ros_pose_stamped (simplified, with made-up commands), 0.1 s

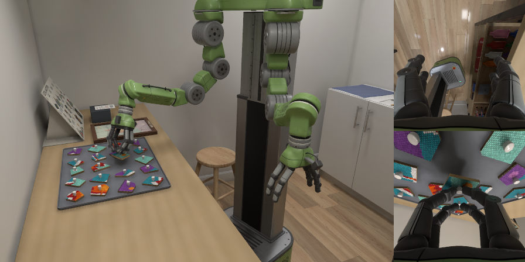R 577 -200 74, 43 24 -87, -49 87 0, 8, tips 18 -11 147, 18 13 147, -18 9 146, -18 -9 146. L 336 465 96, 0 0 -100, 93 -36 0, 126, tips 18 74 147, 18 -74 147, -18 -74 147, -18 74 147. Base. Camera 1063 881 601, -60 -71 -37, -76 65 -1
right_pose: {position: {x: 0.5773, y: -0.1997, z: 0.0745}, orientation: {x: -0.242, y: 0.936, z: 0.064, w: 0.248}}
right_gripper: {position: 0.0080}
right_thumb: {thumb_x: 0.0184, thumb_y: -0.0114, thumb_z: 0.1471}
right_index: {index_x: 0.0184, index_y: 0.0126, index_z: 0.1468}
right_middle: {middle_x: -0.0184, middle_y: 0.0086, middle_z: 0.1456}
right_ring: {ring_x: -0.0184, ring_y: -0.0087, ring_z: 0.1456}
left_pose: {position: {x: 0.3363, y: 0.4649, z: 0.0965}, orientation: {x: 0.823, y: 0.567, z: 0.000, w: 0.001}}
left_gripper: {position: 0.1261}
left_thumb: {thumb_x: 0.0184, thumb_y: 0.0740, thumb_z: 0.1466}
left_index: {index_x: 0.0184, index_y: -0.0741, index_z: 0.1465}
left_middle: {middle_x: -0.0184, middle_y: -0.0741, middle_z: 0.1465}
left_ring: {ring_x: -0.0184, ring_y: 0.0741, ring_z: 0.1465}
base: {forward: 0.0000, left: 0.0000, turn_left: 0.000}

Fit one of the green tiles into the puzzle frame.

right_pose: {position: {x: 0.5720, y: -0.2301, z: 0.0850}, orientation: {x: -0.177, y: 0.949, z: 0.047, w: 0.256}}
right_gripper: {position: 0.0000}
right_thumb: {thumb_x: 0.0184, thumb_y: -0.0076, thumb_z: 0.1455}
right_index: {index_x: 0.0184, index_y: 0.0068, index_z: 0.1450}
right_middle: {middle_x: -0.0184, middle_y: 0.0073, middle_z: 0.1450}
right_ring: {ring_x: -0.0184, ring_y: -0.0074, ring_z: 0.1451}
left_pose: {position: {x: 0.3361, y: 0.4651, z: 0.0964}, orientation: {x: 0.823, y: 0.567, z: 0.000, w: 0.001}}
base: {forward: 0.0001, left: -0.0002, turn_left: 0.000}
